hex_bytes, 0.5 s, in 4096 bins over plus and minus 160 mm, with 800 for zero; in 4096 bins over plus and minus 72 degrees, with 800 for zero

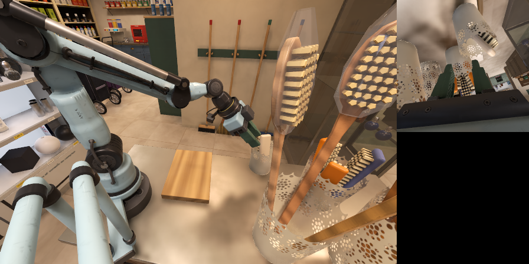R 182 301 377, 68 73 -10, 31 -17 94, 35. Camera 482, 0 59 81, 100 0 0

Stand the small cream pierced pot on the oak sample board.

80080A84D7F9804758A0A
